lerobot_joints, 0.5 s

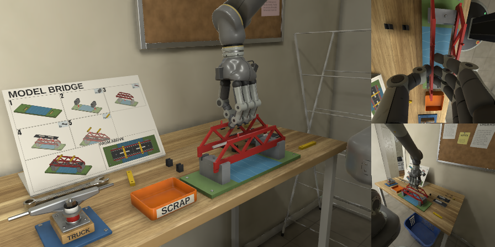R joints -39 14 -28 117 -8 64 172, 478 109 150, -6 0 -100, -100 6 6, 0, tips 0 -15 175, 30 8 178, 0 9 178, -30 10 178. Torso joints 792. Camera -58 759 370, 73 -63 -27, -66 -75 -4
{"j1.pos": -39.1, "j2.pos": 13.9, "j3.pos": -27.9, "j4.pos": 117.4, "j5.pos": -8.3, "j6.pos": 63.5, "j7.pos": 172.4, "grip.pos": 0, "thumb_x.pos": 0.0, "thumb_y.pos": -14.5, "thumb_z.pos": 175.4, "index_x.pos": 30.3, "index_y.pos": 8.4, "index_z.pos": 177.9, "middle_x.pos": 0.0, "middle_y.pos": 8.9, "middle_z.pos": 177.5, "ring_x.pos": -30.3, "ring_y.pos": 9.6, "ring_z.pos": 177.5, "t1.pos": 792.3}

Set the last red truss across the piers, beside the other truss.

{"j1.pos": -38.7, "j2.pos": 15.2, "j3.pos": -27.8, "j4.pos": 117.3, "j5.pos": -7.1, "j6.pos": 63.0, "j7.pos": 172.5, "grip.pos": 0, "thumb_x.pos": 0.0, "thumb_y.pos": 4.5, "thumb_z.pos": 166.6, "index_x.pos": 30.3, "index_y.pos": -3.2, "index_z.pos": 173.0, "middle_x.pos": 0.0, "middle_y.pos": -2.5, "middle_z.pos": 172.4, "ring_x.pos": -30.3, "ring_y.pos": 0.5, "ring_z.pos": 173.5, "t1.pos": 792.3}
